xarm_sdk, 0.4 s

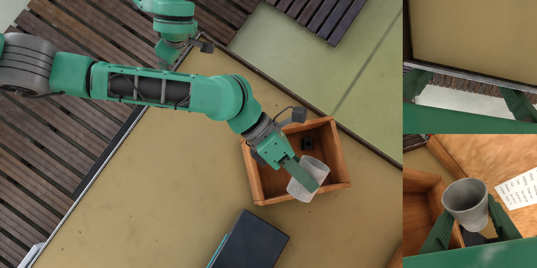R 800 13 1211, 94 -11 -31, 24 -40 88, 54. L 380 137 973, 0 0 -100, 0 -100 0, 104. Camera 631 -144 2065, -7 13 -99, 82 57 1
right.set_servo_cartesian([800.0, 13.1, 1211.2, 109.3, -20.5, 76.3])
right.set_gripper_position(442)
left.set_servo_cartesian([380.0, 137.1, 973.0, -180.0, 0.0, 0.0])
left.set_gripper_position(850)

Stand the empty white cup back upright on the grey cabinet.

right.set_servo_cartesian([768.0, -12.0, 1212.6, 113.2, -38.9, 66.6])
right.set_gripper_position(376)
